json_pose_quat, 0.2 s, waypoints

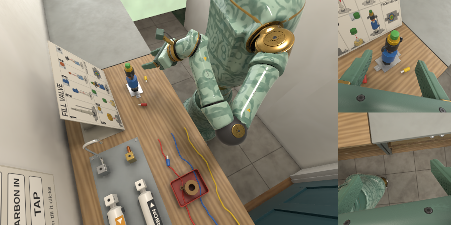R 305 -378 294, 42 10 -90, 30 -95 4, 110. L 462 96 266, 66 -47 -58, -58 -81 0, 70. Base. Camera 497 585 725, -11 -46 -88, -97 22 1
{"right": {"position": [0.305, -0.378, 0.294], "rotation": [0.016, -0.963, -0.151, -0.222], "gripper": 0.110}, "left": {"position": [0.462, 0.096, 0.266], "rotation": [0.140, 0.847, -0.271, 0.434], "gripper": 0.070}, "base": [0.000, 0.000, 0.000]}

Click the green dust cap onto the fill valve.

{"done": true}
